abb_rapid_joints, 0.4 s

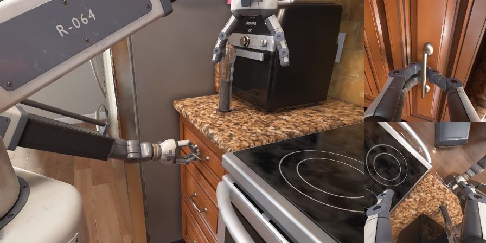R joints 27 114 163 0 -114 -117, 527 -415 444, 0 0 -100, 0 100 0, 126, tips 0 -75 146, 12 74 147, -12 74 147. L joints -24 58 222 131 -28 41, 714 -222 60, 69 -69 -22, 15 -16 98, 0, tips 0 3 144, 12 -4 145, -12 -4 145. Torso joints 658. Camera -44 -498 527, 84 37 -39, 39 -92 -1
T_ROB_R: MoveAbsJ [27.2,113.5,163.2,0.1,-113.5,-117.1], vmax, fine, tool0;
T_ROB_R: g_MoveTo 126.1;
T_ROB_R: Set_thumb [0.0,-74.9,145.6];
T_ROB_R: Set_index [11.5,73.6,146.7];
T_ROB_R: Set_middle [-11.5,73.6,146.7];
T_ROB_L: MoveAbsJ [-24.2,57.7,222.4,130.9,-27.7,40.8], vmax, fine, tool0;
T_ROB_L: g_MoveTo 0.0;
T_ROB_L: Set_thumb [0.0,3.1,144.1];
T_ROB_L: Set_index [11.5,-3.8,145.4];
T_ROB_L: Set_middle [-11.5,-3.8,145.4];
Set_torso [658.2];

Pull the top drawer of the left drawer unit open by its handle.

T_ROB_L: MoveAbsJ [-23.8,57.7,214.0,129.1,-27.2,42.3], vmax, fine, tool0;
T_ROB_L: Set_thumb [0.0,-18.5,130.8];
T_ROB_L: Set_index [11.5,12.2,137.0];
T_ROB_L: Set_middle [-11.5,12.2,137.0];
